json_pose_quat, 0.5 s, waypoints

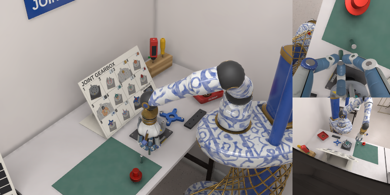R 452 48 92, 0 0 -100, 59 -81 0, 7, tips 0 -13 146, 9 5 146, -10 6 146. Base. Camera 662 1025 1148, -16 -77 -62, -98 20 0
{"arm": {"position": [0.452, 0.048, 0.092], "rotation": [0.000, 0.952, 0.307, 0.000], "gripper": 0.007, "thumb": [0.000, -0.013, 0.146], "index": [0.009, 0.005, 0.146], "middle": [-0.010, 0.006, 0.146]}, "base": [0.000, 0.000, 0.000]}

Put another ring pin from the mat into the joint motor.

{"arm": {"position": [0.441, -0.044, 0.149], "rotation": [0.000, 0.951, 0.310, -0.003], "gripper": 0.006, "thumb": [0.000, 0.005, 0.136], "index": [-0.012, -0.008, 0.130], "middle": [0.010, -0.007, 0.131]}, "base": [0.000, 0.000, 0.001]}
